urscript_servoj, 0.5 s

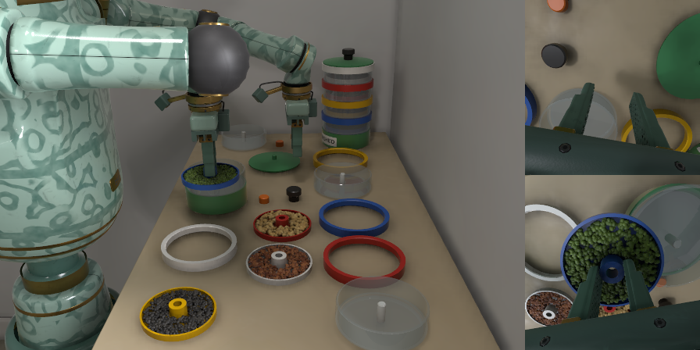R joints 92 -1 -102 104 -126 96 -103, 321 73 942, 1 0 -100, 0 100 0, 26. L joints 80 43 -86 92 109 -101 80, 505 240 913, 0 1 -100, 1 100 1, 42. Torso joints 351. Base. Camera 432 -853 1324, -1 92 -40, 100 -1 -4
servoj([1.6135, -0.0201, -1.7721, 1.8138, -2.1994, 1.6760, -1.7961]) # right
rq_move(194) # right
servoj([1.3903, 0.7556, -1.4996, 1.6062, 1.8955, -1.7575, 1.3932]) # left
rq_move(158) # left
set_torso([0.351])
set_base([0.000, 0.000, 0.0000])

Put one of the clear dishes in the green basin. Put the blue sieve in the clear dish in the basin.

servoj([1.6042, -0.2203, -1.7670, 1.5670, -2.1585, 1.6723, -1.8443]) # right
rq_move(206) # right
servoj([1.3904, 0.7551, -1.5000, 1.6070, 1.8954, -1.7579, 1.3946]) # left
